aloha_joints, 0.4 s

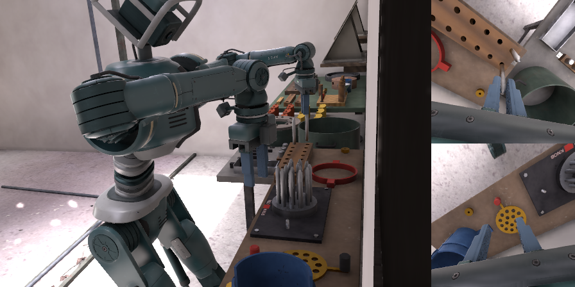R joints 121 59 -108 121 -73 89 -102, 374 -232 200, 1 0 -100, 30 95 0, 44. L joints 101 86 -93 100 -89 99 -143, 380 487 160, -1 2 -100, -38 92 2, 11. Torso joints 407. Base. Camera 585 -1039 540, -33 90 -30, 94 32 -8
[1.757, 1.504, -1.621, 1.753, -1.548, 1.720, -2.503, 0.10, 2.104, 1.022, -1.889, 2.120, -1.272, 1.549, -1.788, 0.40, 0.407, 0.000, 0.000, 0.000]

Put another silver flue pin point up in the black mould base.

[1.783, 1.426, -1.609, 1.928, -1.488, 1.736, -2.244, 0.00, 2.096, 1.024, -1.894, 2.126, -1.283, 1.540, -1.786, 0.40, 0.411, 0.000, 0.000, 0.000]
